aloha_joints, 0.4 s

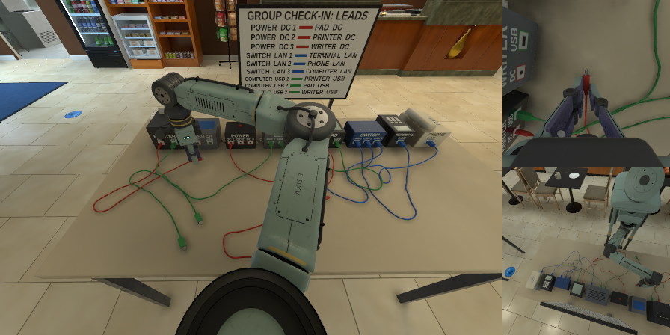R joints 26 104 -86 95 103 -93 139, 712 204 854, 2 -2 -100, -93 -36 -1, 9. Torso joints 564. Base. Head 0 46. Camera 236 0 1295, 70 0 -72, 0 -100 0
[0.446, 1.820, -1.499, 1.658, 1.804, -1.631, 2.424, 0.08, 0.564, 0.000, 0.000, 0.000, -0.001, 0.801]

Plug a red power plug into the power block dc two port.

[0.631, 1.794, -1.404, 1.730, 1.789, -1.702, 1.738, 0.00, 0.565, 0.000, 0.000, 0.000, 0.001, 0.801]
